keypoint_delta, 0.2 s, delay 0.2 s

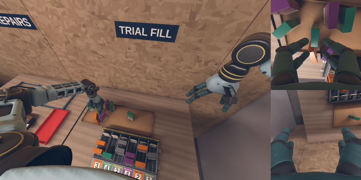R 288 343 238, 0 100 0, -95 0 30, 112, tips 19 -66 131, 19 66 131, -19 66 131, -19 -66 131. L -283 658 414, 0 100 -1, 99 0 -13, 31, tips 19 23 131, 19 -23 131, -19 -23 131, -19 24 131. Base. Head 17 49. Camera 786, 0 75 66, 100 0 0

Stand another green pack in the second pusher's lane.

R500500500500500499500500499 L497512506499499501500499505t500500500i500500500m500500500r500500500 B500500500
